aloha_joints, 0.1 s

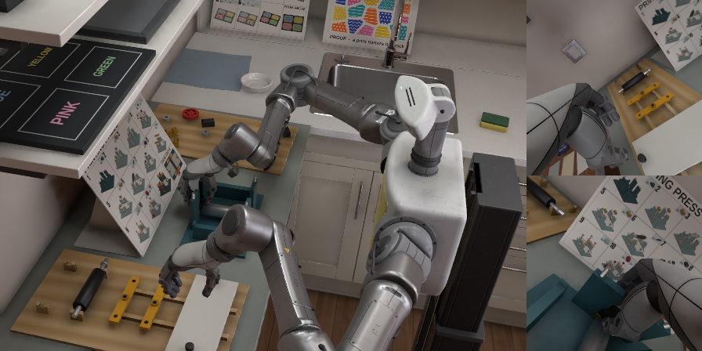R joints 73 55 -76 127 45 -80 87, 611 -108 71, 0 -1 -100, 100 9 0, 28, tips 15 29 134, 24 73 136, 7 73 135, -12 74 131. L joints 36 90 -13 144 75 -83 65, 498 339 212, 1 0 -100, -100 0 -1, 46, tips 13 -20 134, 25 -82 136, 6 -82 135, -11 -83 131. Torso joints 723. Base. Camera 222 1268 1235, 12 -79 -60, -98 -20 6
[0.620, 1.577, -0.232, 2.508, 1.304, -1.449, 1.131, 0.45, 0.013, -0.020, 0.134, 0.025, -0.082, 0.136, 0.006, -0.082, 0.135, -0.011, -0.083, 0.131, 1.279, 0.960, -1.323, 2.223, 0.786, -1.403, 1.522, 0.27, 0.015, 0.029, 0.134, 0.024, 0.073, 0.136, 0.007, 0.073, 0.135, -0.012, 0.074, 0.131, 0.723, 0.000, 0.000, 0.000]

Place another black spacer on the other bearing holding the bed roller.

[0.622, 1.576, -0.233, 2.508, 1.305, -1.450, 1.131, 0.45, 0.013, -0.020, 0.134, 0.025, -0.082, 0.136, 0.006, -0.082, 0.135, -0.011, -0.082, 0.131, 1.280, 0.964, -1.322, 2.228, 0.788, -1.406, 1.522, 0.32, 0.014, 0.024, 0.135, 0.024, 0.073, 0.136, 0.007, 0.073, 0.135, -0.012, 0.073, 0.131, 0.723, 0.000, 0.000, 0.000]
